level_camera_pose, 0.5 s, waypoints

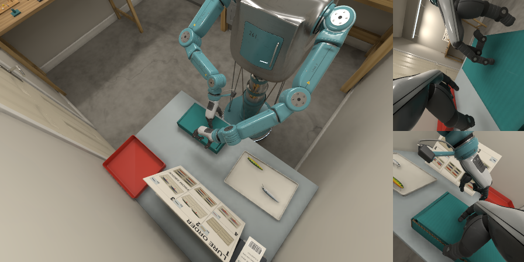R 8 927 466, 22 97 -6, -61 9 -79, 43, tips 16 8 125, 15 88 125, 6 44 74. L -78 906 342, -40 89 -20, 73 18 -66, 47, tips 15 -5 124, 15 -89 125, 6 -44 74. Base. Camera 1005, -10 91 40, 99 11 0
R502732366522597494439509421043t500500500i500500500m500500500 L480726336460589480573518434047t500500500i500500500m500500500 B500500500

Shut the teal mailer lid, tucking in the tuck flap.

R502733367523597496439511421041i501493501m500500499 L501716331484598509593518468024t501480499i501520499m500500498
